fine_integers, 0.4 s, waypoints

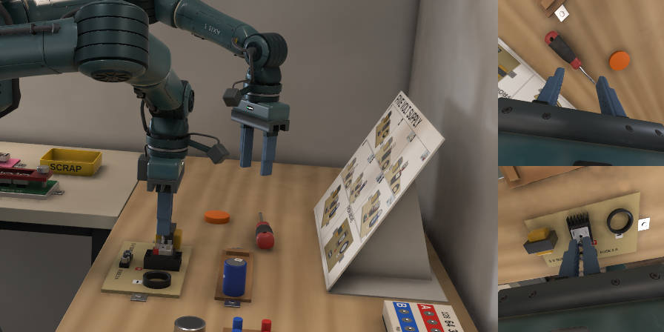R 407 -56 896, 0 0 -100, -10 -100 0, 8. L 566 128 957, -1 -1 -100, -56 83 0, 50. Base. Camera 425 -1329 1346, 8 96 -26, 99 -7 7
40727,-5604,89562,-31349,1494,-3,775,56595,12803,95689,9249,-29953,55,4970,0,0,0

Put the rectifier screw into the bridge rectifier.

40741,-5610,89538,-31344,1482,20,498,58303,13027,92529,18586,-25280,-42,4970,-15,-4,-1
